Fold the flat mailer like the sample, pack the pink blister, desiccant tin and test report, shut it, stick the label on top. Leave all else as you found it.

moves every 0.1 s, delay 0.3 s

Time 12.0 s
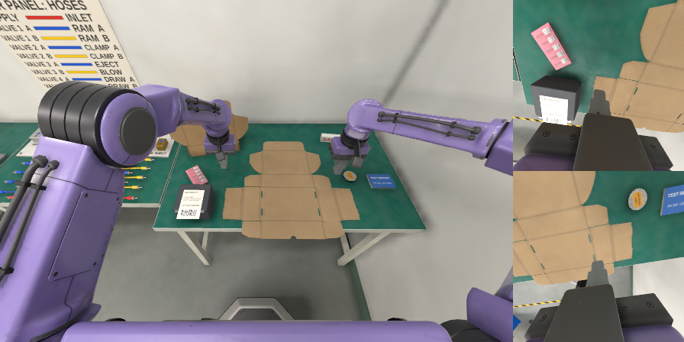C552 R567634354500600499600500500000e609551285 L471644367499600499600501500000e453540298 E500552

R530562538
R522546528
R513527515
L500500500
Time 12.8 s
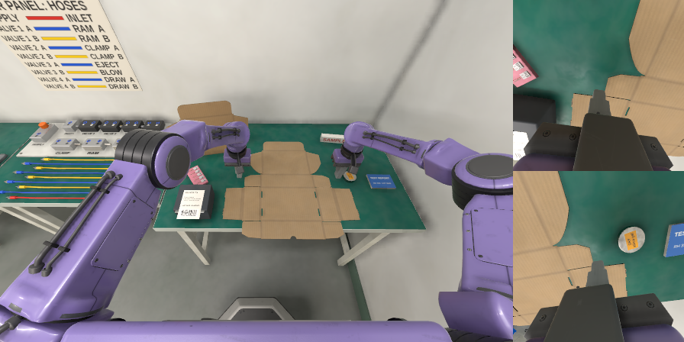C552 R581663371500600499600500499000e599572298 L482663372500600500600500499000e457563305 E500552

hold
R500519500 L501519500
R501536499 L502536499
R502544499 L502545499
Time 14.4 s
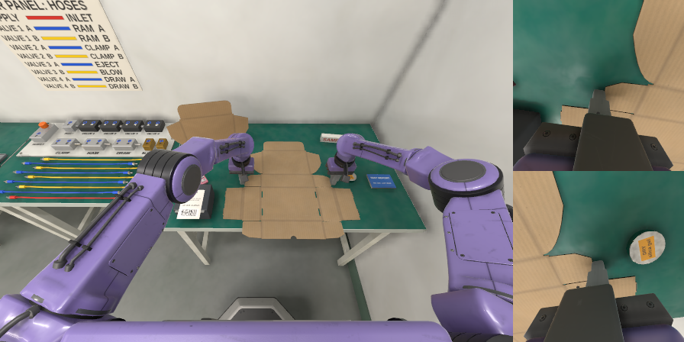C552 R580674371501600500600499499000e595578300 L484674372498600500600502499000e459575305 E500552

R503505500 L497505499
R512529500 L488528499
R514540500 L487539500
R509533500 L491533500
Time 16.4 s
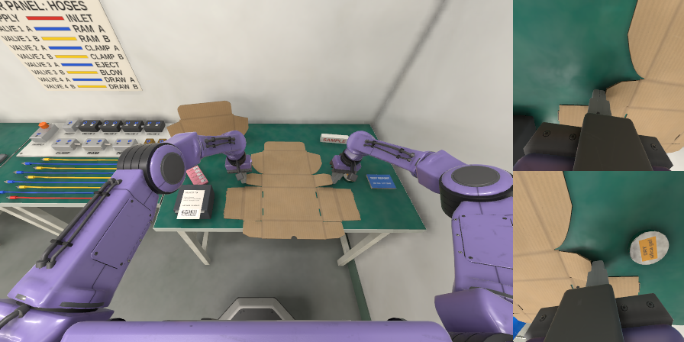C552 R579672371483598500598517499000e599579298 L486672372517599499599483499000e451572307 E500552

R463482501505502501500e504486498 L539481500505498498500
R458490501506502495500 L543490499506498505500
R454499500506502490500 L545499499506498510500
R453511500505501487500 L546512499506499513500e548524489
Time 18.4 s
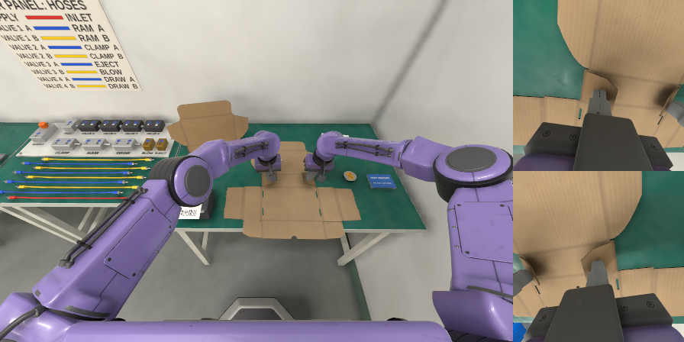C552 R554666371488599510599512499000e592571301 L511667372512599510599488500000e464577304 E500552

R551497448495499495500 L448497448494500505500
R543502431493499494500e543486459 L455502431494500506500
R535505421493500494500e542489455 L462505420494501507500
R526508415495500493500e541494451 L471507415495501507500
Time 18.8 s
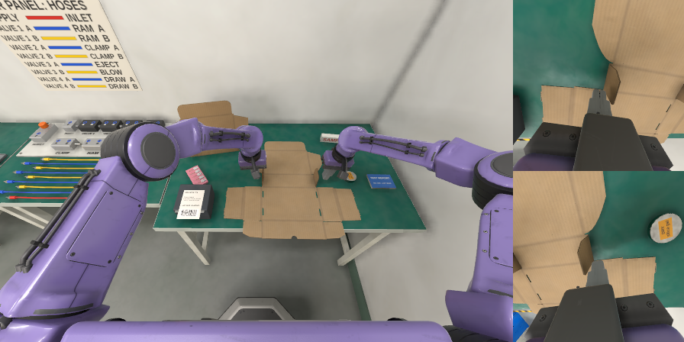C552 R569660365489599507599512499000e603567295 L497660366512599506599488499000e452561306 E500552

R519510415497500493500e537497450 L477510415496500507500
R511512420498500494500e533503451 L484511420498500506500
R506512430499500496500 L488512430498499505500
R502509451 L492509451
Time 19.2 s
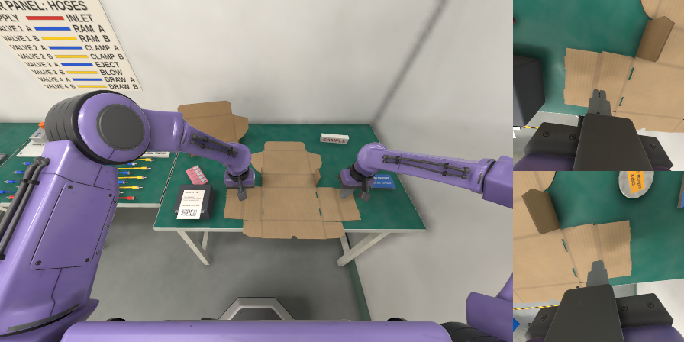C552 R580661343495600501600505499000e616563282 L486662344505600501600495499000e447545302 E500552

L495506473499500502500
hold
hold
R500501499 L499501499
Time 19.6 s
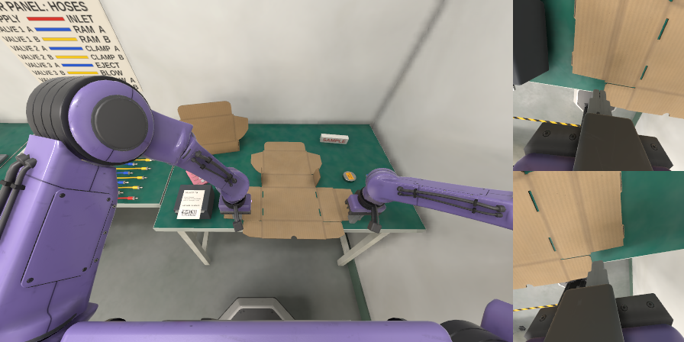C552 R582665323499600501600501499000e625565268 L483665324501600500600499499000e453536297 E500552

hold
R501502499 L500502499
R500514499 L500513499
R500526499 L500526500
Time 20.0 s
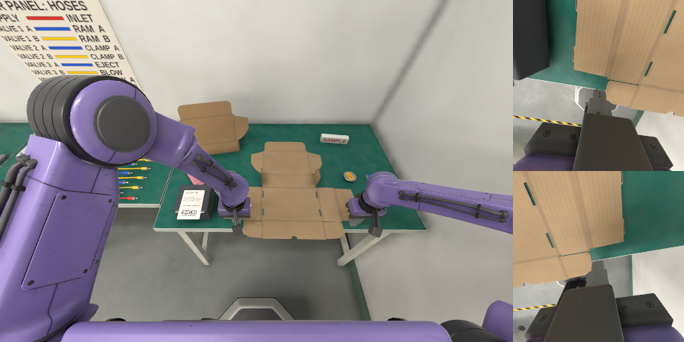C552 R582665321500600500600500499000e626565266 L482665322500600500600500499000e455536295 E500552

R499532499 L500532500
R499530499 L501529501
R497521500500501500500 L502520500
R495512499 L505512500
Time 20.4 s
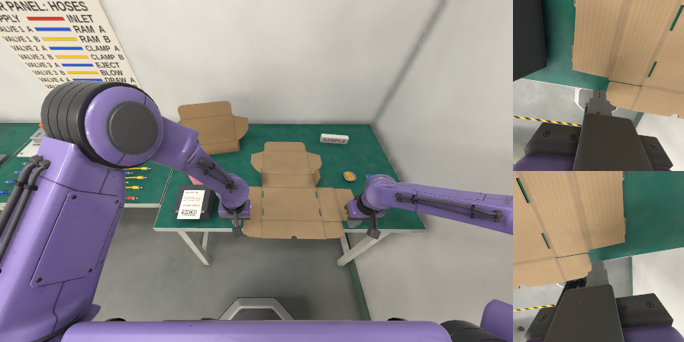C552 R582670321500600500600500499000e626565268 L482670322500600500600500499000e456538297 E500552

R492505500 L508505499
R489502500500500500500 L510502500
R490499500 L510499500
R492495500e501500498 L508495500
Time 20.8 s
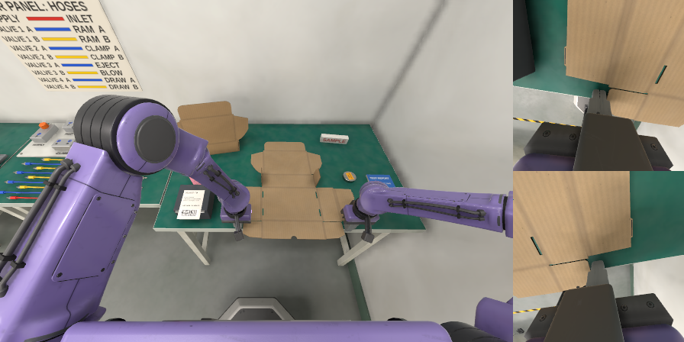C552 R582676321500600500600500499000e624567272 L483676323500600500600500499000e459544299 E500552

R494486501 L507486500
R492475500 L508476500
R487466500 L513467500
R484466499 L516466499e491478491
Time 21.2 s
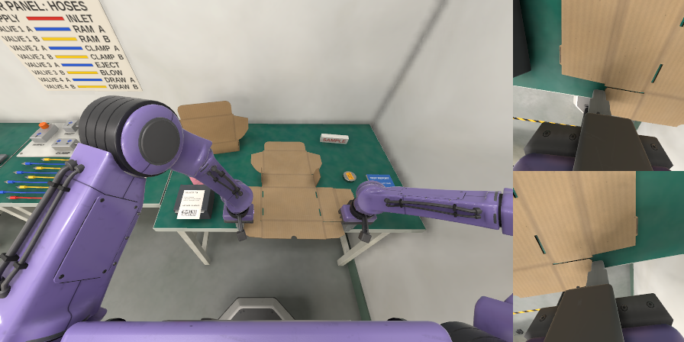C552 R580675321501600500600499499000e622566274 L484675322499600500600501499000e460544298 E500552

R493483500 L507483499
R505505500 L496504500
R513527500e501513502 L487527500
R515538500e499516506 L486538500
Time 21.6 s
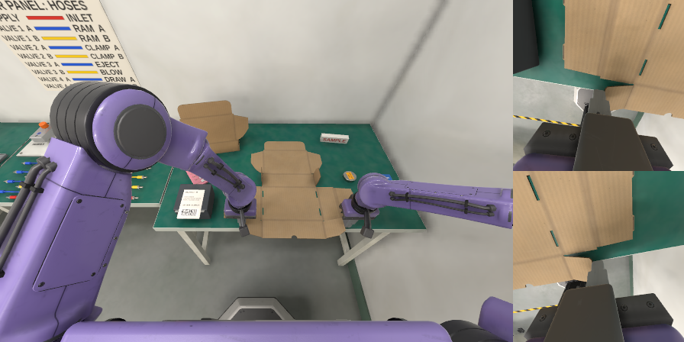C552 R578666321501600500600499499000e624563271 L487666322499600500600501499000e459538296 E500552

R510532499 L490532500
hold
hold
hold
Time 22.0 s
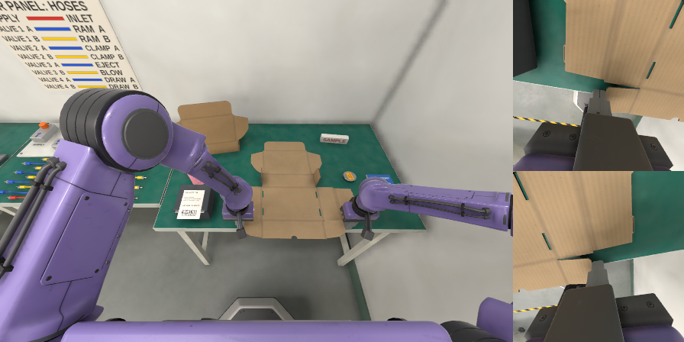C552 R580673321500600500600500499000e624565271 L484673322500600500600500499000e458540297 E500552

hold
hold
Le495503503
Le489504506
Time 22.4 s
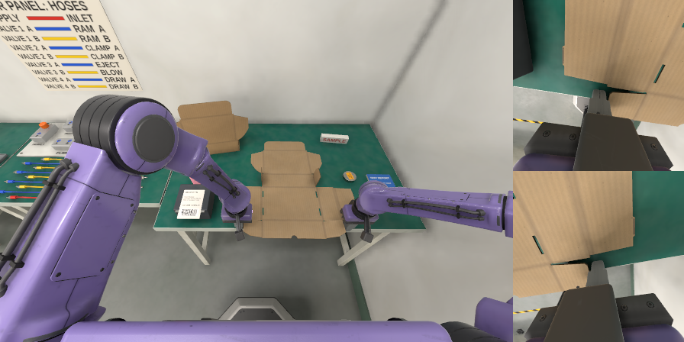C552 R581675321500600500600500499000e624567273 L483675322500600500600500499000e459544299 E500552

Le483506508
L500502500e480506509
R498499499500500503500 L503500499500500497500
R496496499500500507500 L506497498500500493500
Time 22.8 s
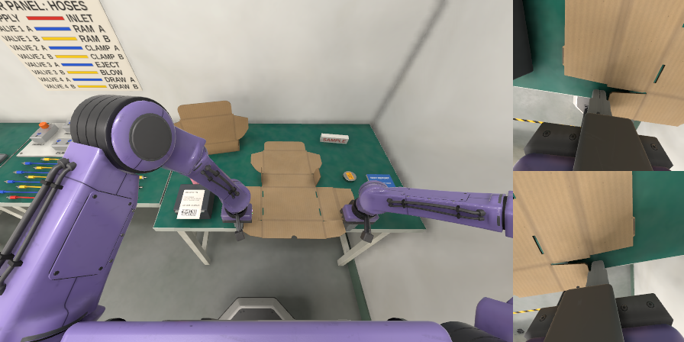C552 R581675321500600500600500499000e623567272 L483675322500600500600500499000e457544299 E500552

R493492499500500513500 L508492498500500487500
R491487499500500518500 L511487498499500482500
R488480500500500520500 L513480499499500480500
R483475500500500520500 L516475499499500480500
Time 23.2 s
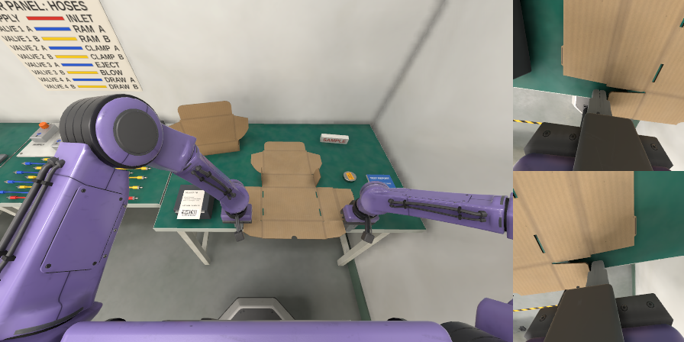C552 R581675321496600500600504499000e624567271 L484675322504600500600496499000e452545301 E500552

R478472501500500516500 L521473499500500484500
R473473501500500512500e505502488 L526473500500500488500
R467477500500500506500 L532477500500500494500
R462483500500500501500 L537483500500500499500
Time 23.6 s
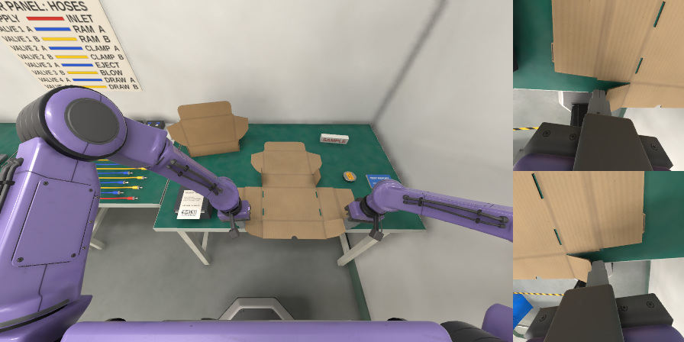C552 R577670321477597500597523499000e628569264 L488670322523597499597477499000e439544303 E500552

R457492500500500494500 L543491500500500506500e542497497
R454501501500500489500 L546501500500500511500e555504497
R454514501500500487500 L546514500500500513500e562514498
R458524500500500487500 L542524499500500513500e562523498
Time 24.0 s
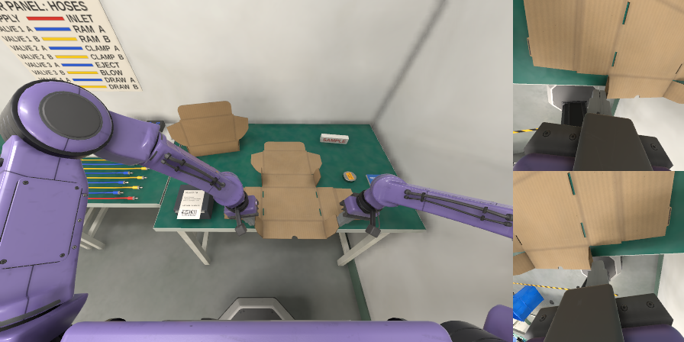C552 R568663321471596500596529499000e628569262 L497663322529596499596471499000e435542302 E500552

R467530500500500488500 L533530499500500512500e553527498
R478530499500500490500 L522530499501500511500e538529500
R488523499500500493500 L511523499
R495515499 L504515499
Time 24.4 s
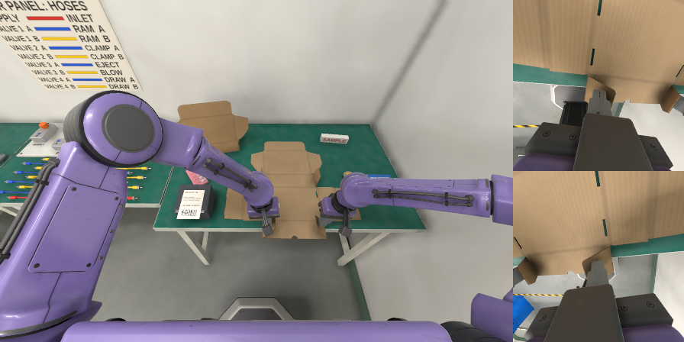C552 R554666321484599500599516499000e619563278 L511666322517599499599483499000e452545301 E500552

Le499508503
R501503500
Le491506505
R501500500500498500500 L498500499499502500500
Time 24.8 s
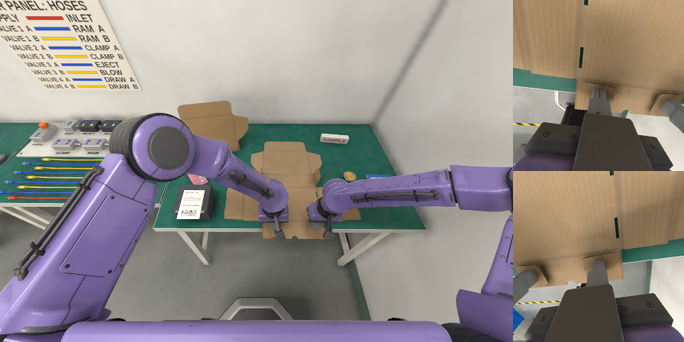C552 R550673321491600500600509499000e610563289 L515673321509600500600491499000e462552301 E500552

R502490500500491499500 L498490500500508501500
R504479500501482498500 L497479500501518502500
R506466500503467498500e514487483 L494466500502533502500
R507461497504454498500e517488479 L493460503503546502500
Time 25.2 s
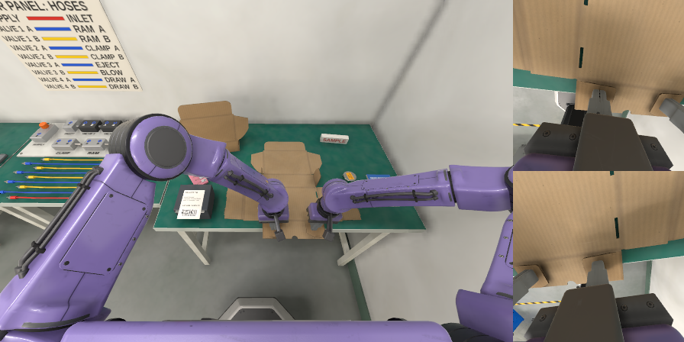C552 R550673321491600500600509500000e610563289 L515673322509600500600491498000e460554302 E500552

R505470489506442496500e517493480 L496465516503557504500
R502483481507435494500e510497487 L502475533503564507500
R500495474509432492500e508500490 L510490546502568507500
R499501472509430491500e506501493 L517503551501569505540
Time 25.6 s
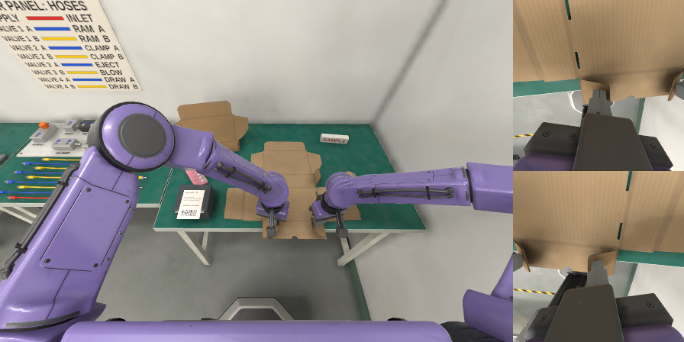C552 R552664321493600500594506532000e613560285 L513664322507600500594494466000e455550303 E500552

R499502469510430491500e507503491 L522516549501566502540
R503502471509434491500e512505486 L525525542501561500540
R518502478507452493500 L524532531501546500540
R532502488504472496500 L521535520501532500530
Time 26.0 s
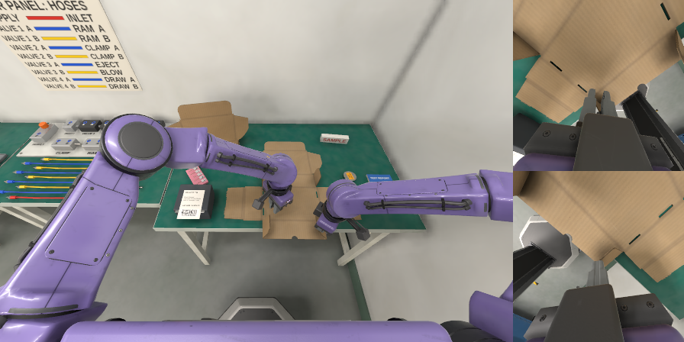C552 R552661312499600508542493590000e617559280 L517661336500600499542499409041e452562306 E500552

R537502497 L517533511
R533502502 L512528505
R521501503 L507521502
L503514500
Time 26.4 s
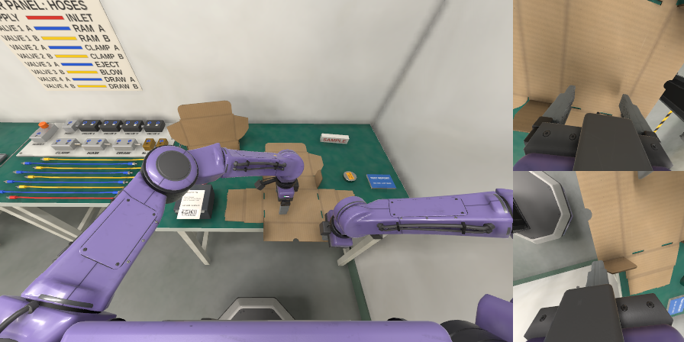C552 R558662307500599514502486599000e621561274 L523669344500600499503499400084e458575306 E500552

L501508500
hold
hold
hold
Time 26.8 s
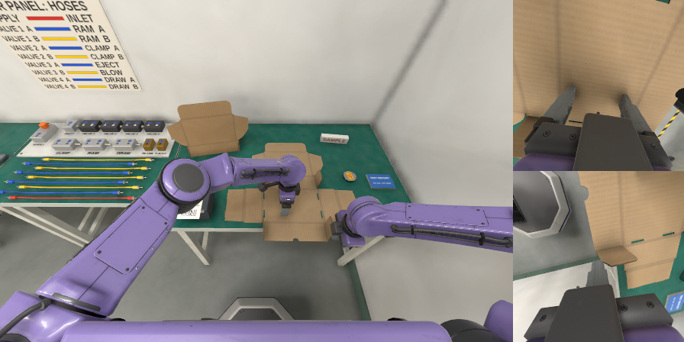C552 R564662308500599514501486599000e627564266 L525674345500600500499500400083e462582304 E500552

hold
hold
hold
R500500502
hold
hold
R501501502
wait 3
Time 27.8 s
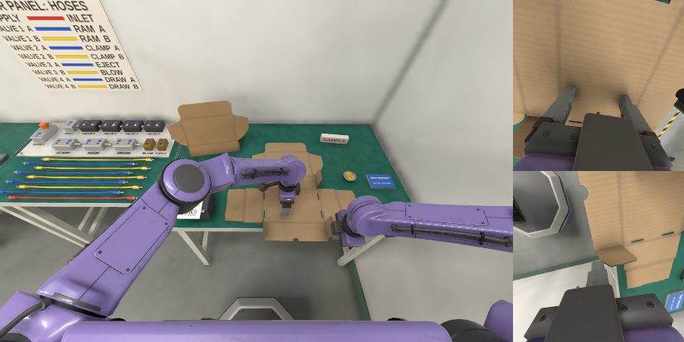C552 R564662309500599514501486599000e627564266 L525674345500600500499500400083e463582304 E500552

R495499503
R491497505
R491494509
R494492512
R498490516
R500488520
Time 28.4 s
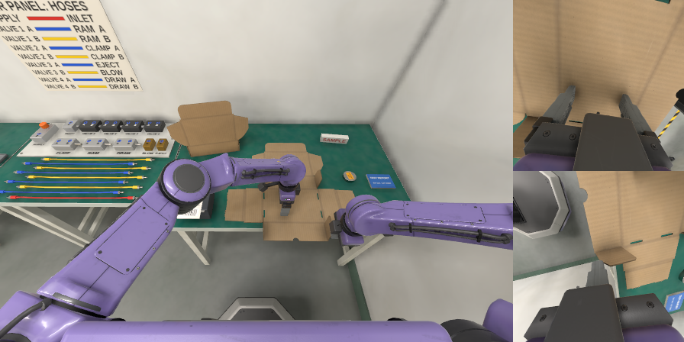C552 R563662309500599514501486599000e626563268 L525674346500600500499500400083e462582305 E500552

R500489524
R500490526e495495508
R500492528
R501495529
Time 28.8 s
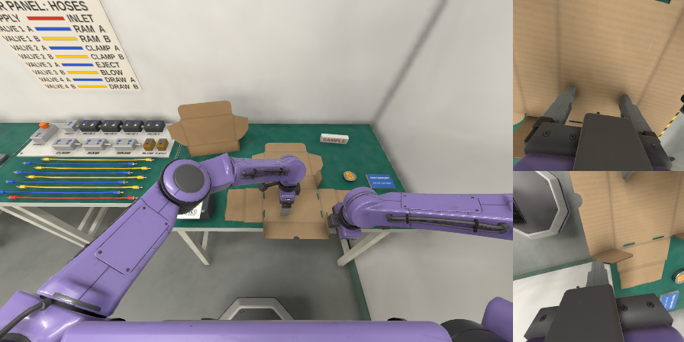C552 R562659313500599513501487599000e624561270 L525674346500600500499500400083e463582305 E500552

R501498529
R501501529499500500500
R502503529493500500500
R501505529486500500500
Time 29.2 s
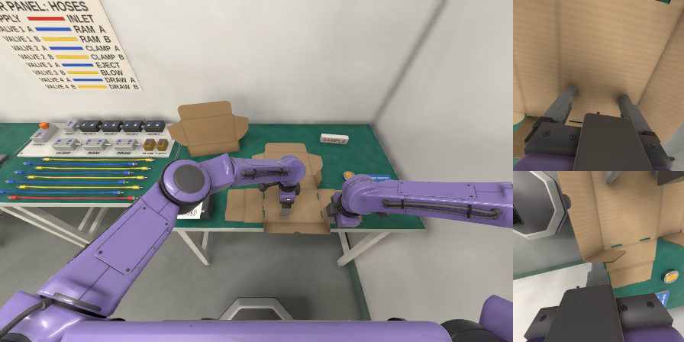C552 R562656320500599513501487599000e622559273 L525675346500600500499500400083e463583305 E500552

R501507527486500501500
R500509526
R500512524
R500513522
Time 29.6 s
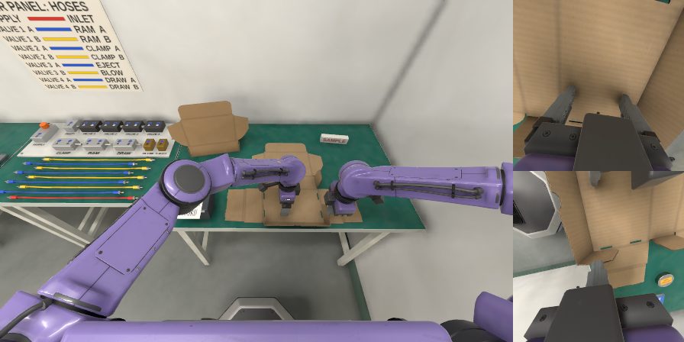C552 R562656329501600506501494600000e618557279 L525675346500600500499500400083e463583305 E500552

R501511516
R501507509
R501494505e501500499
R501482504e504495494
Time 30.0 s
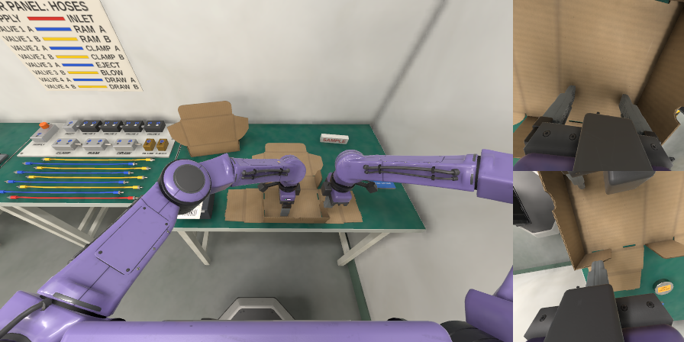C552 R562658335500600500501500600000e613558285 L525675346500600500499500400083e463582305 E500552

R503477509
R506481517
R511492533502500499500
R515503550504500500500
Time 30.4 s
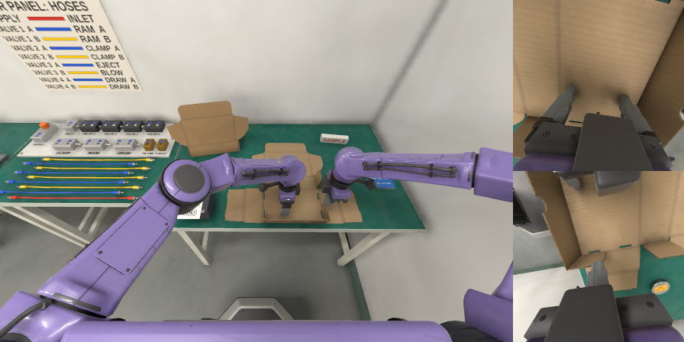C552 R562656337500600500501500600000e612558286 L525675346500600500499500400083e463582305 E500552

R516511563505500500500e481516523
R514515569506500500500e476521527
R511516572507500500500e472525529
R508517572507500500500e468528529
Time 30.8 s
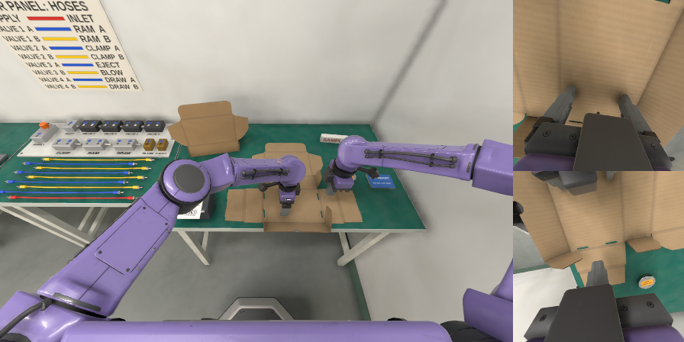C552 R565653347500600502501498600000e611557287 L525675345500600500499500400083e463582304 E500552

R507517572507500500500
R505516569507500500500
R495513551
R483509531504500500500
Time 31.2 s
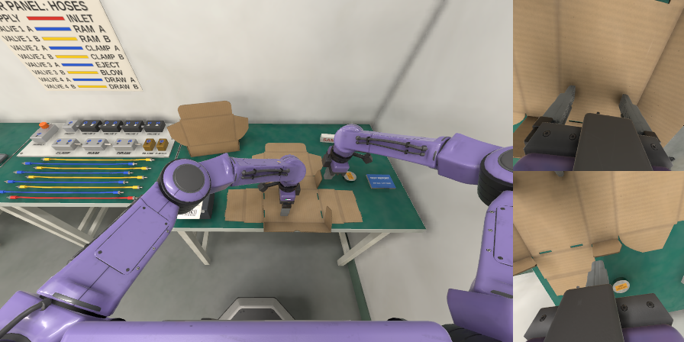C552 R569658368500600508501492600000e603564295 L525675345500600500499500400083e463582304 E500552

R478506511
R479503501
R487502498
hold
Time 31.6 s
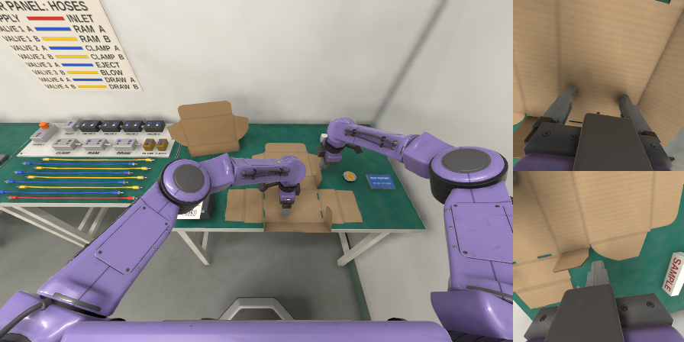C552 R567661382500599513501487599000e592572303 L525675345500600500499500400083e463582304 E500552

hold
hold
hold
hold
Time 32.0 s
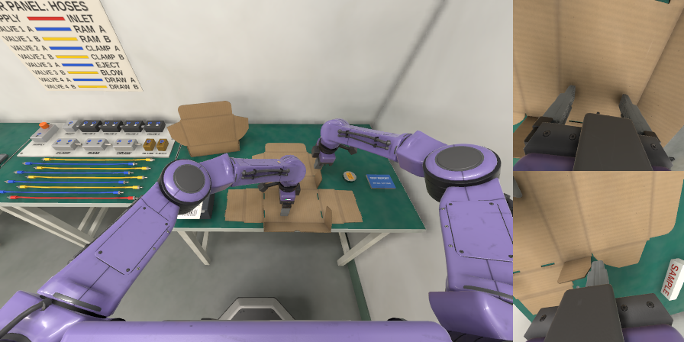C552 R563662382500599514501486599000e589572304 L525675345500600500499500400083e463582304 E500552

R500500496
R500498491
R500495488
R500492487
R500490485e514487492
R500489482e516486490
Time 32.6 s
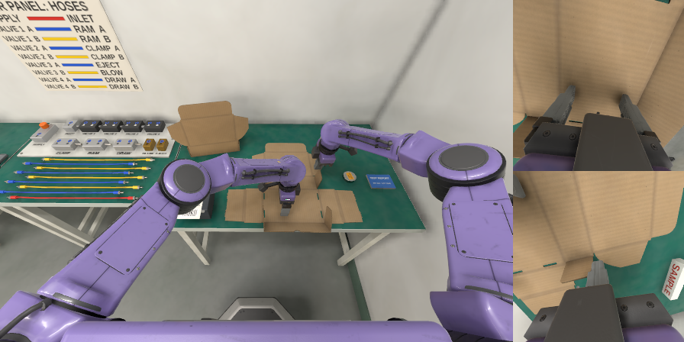C552 R563661380500599514501486599000e590571303 L525675345500600500499500400083e463582304 E500552

R500490479e517486489
R500491477e517486488
R500493475e517488488
R499496474
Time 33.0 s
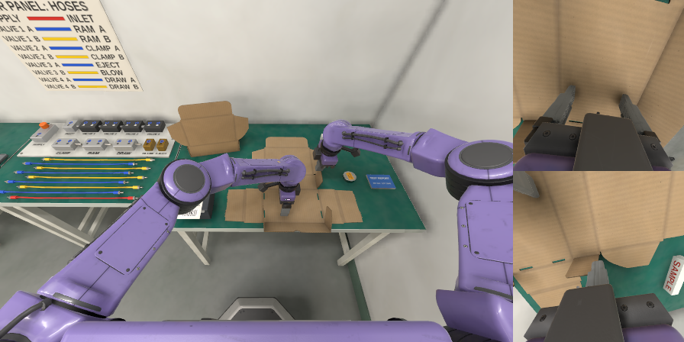C552 R563658376500599514501486599000e594567301 L525675345500600500499500400083e463582304 E500552

R500499473
R500502473
R500505473
R500508474500500500500
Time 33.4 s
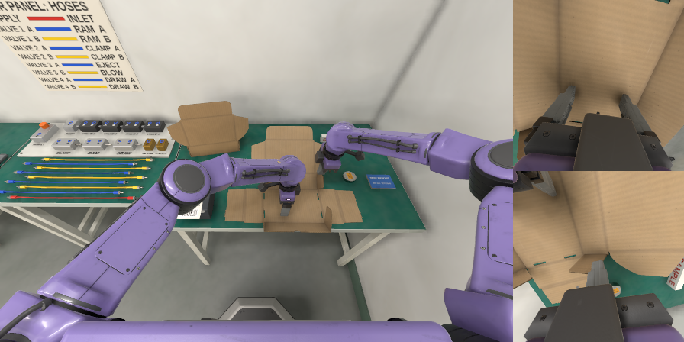C552 R562655369500599515501485599000e600563297 L525675345500600500499500400083e463582304 E500552

R501511475504500499500
R501513476510500499500e518496484
R502516477519500499500e522498480
R502516479526500500500e526504477 L500504499
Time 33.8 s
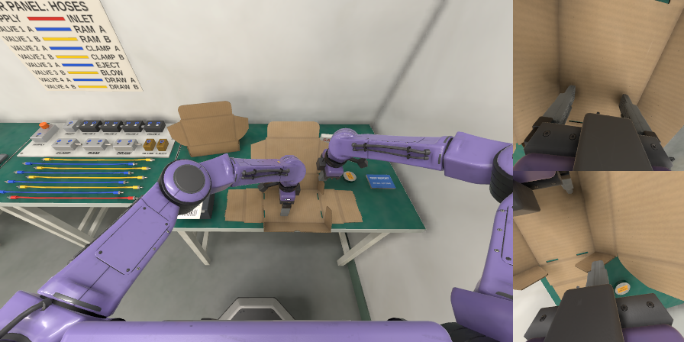C552 R562655361500599515501485599000e604560294 L525675346500600500499500400083e463583304 E500552

R500515485522500501500e519505483 L499493499502500500500
R499511491514500502500 L496479496504500500460
R498508498 L490458487505500500460e474451510
R499506501502500501500 L481442475506500500460e463432508
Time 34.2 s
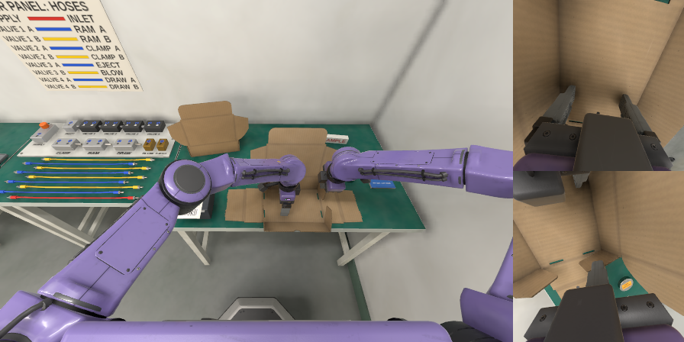C552 R563658354502594534500466594000e610558289 L525675346500600500499500400083e463583305 E500552

L471438457506500500460e455422502
L462442445506500500460e453420494
L455460444506500500461e455432489
L453479451505500500500e461448488
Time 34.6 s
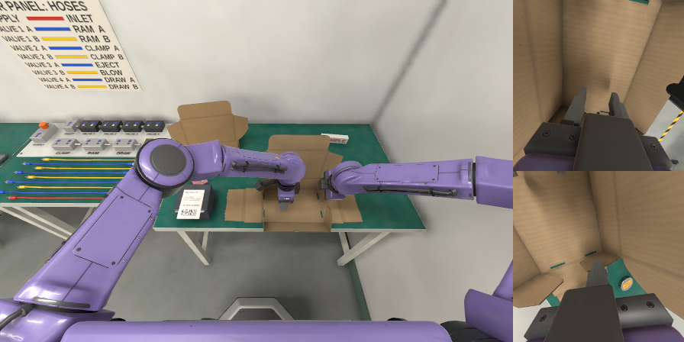C552 R562659352500591542501458591000e613559285 L522663341500600506499506400043e456571307 E500552

L463493466e473469491
Le485484495
hold
R501505503
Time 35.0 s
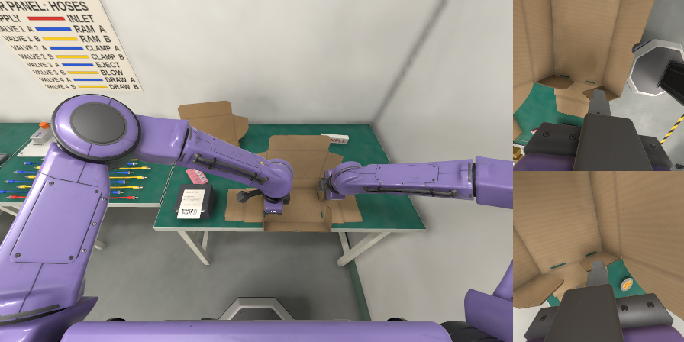C552 R562659352500591542501458591000e613559286 L509650325501599513499513401000e443549305 E500552

hold
hold
hold
hold
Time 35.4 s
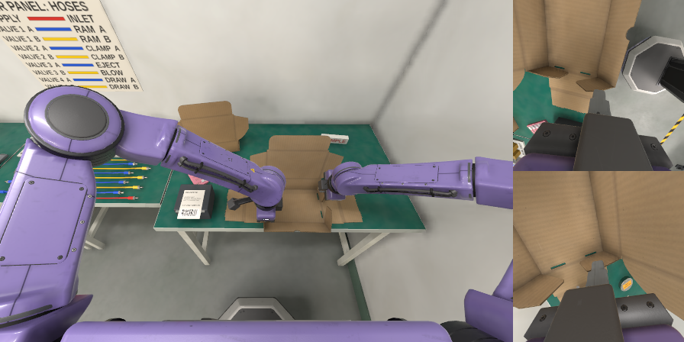C552 R562659352500591542501458591000e613559285 L505650322501599514499514401000e439545304 E500552

L501501502
L501502503
hold
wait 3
L500510502
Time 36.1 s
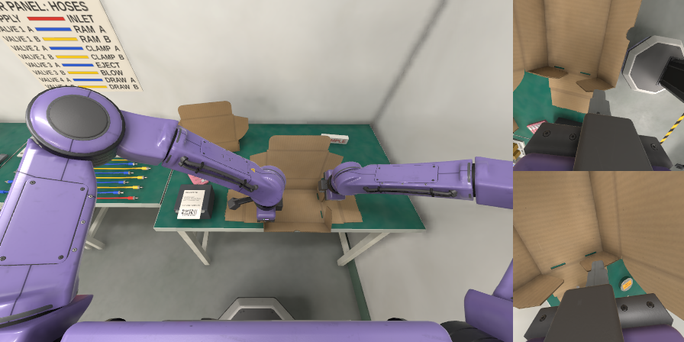C552 R562659352500591542501458591000e613559286 L506651322500599513499513401000e439546304 E500552

R501506502 L500518503
L500521504
L500517505
R501506502 L500510508
R501506502 L500505511
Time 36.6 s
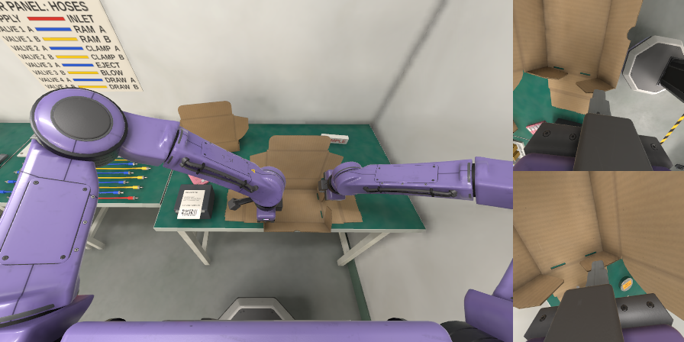C552 R562659352500591542501458591000e613559286 L506653322500599513499513401000e440547304 E500552

L499505517496500500500e495515505
L499506521492500500500e492521507
L499507523488500500500e493528509
L500508523487500500500e494528508
